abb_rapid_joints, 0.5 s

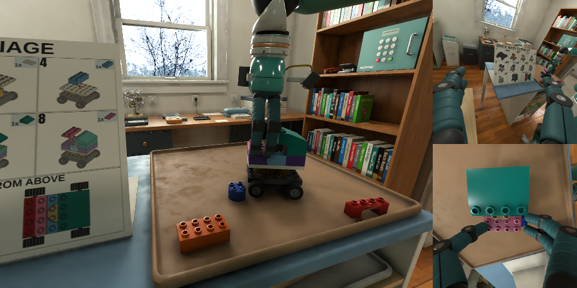R joints 68 99 -60 123 -84 78 93, 364 -369 975, 6 0 -100, -63 77 -4, 59, tips 0 -36 136, 12 40 141, -12 40 140. L joints 18 63 43 88 -59 88 -121, 421 456 1198, 58 -79 -19, -76 -61 22, 126, tips 0 75 145, 12 -74 147, -12 -74 147. Torso joints 480. Base. Head -45 17. Camera 173 -66 1081, 67 -68 -29, -71 -70 0
T_ROB_R: MoveAbsJ [68.0,98.9,-60.3,123.2,-83.6,77.8,93.0], vmax, fine, tool0;
T_ROB_R: g_MoveTo 58.5;
T_ROB_R: Set_thumb [0.0,-35.9,136.0];
T_ROB_R: Set_index [11.5,39.8,140.6];
T_ROB_R: Set_middle [-11.5,39.6,140.3];
T_ROB_L: MoveAbsJ [18.5,62.7,42.6,88.3,-58.8,88.1,-121.4], vmax, fine, tool0;
T_ROB_L: g_MoveTo 126.1;
T_ROB_L: Set_thumb [0.0,75.1,145.4];
T_ROB_L: Set_index [11.5,-74.1,146.5];
T_ROB_L: Set_middle [-11.5,-74.1,146.5];
Set_torso [480.3];
Set_base [0.0,0.0,0.0];
Set_head [-45.3,17.0];

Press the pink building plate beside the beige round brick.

T_ROB_R: MoveAbsJ [76.9,101.1,-60.8,121.6,-76.6,84.2,91.0], vmax, fine, tool0;
T_ROB_R: g_MoveTo 62.7;
T_ROB_R: Set_thumb [0.0,-40.6,138.9];
T_ROB_R: Set_index [11.5,39.7,140.7];
T_ROB_R: Set_middle [-11.5,39.5,140.4];
T_ROB_L: MoveAbsJ [18.5,62.7,42.7,88.3,-58.7,88.0,-121.3], vmax, fine, tool0;
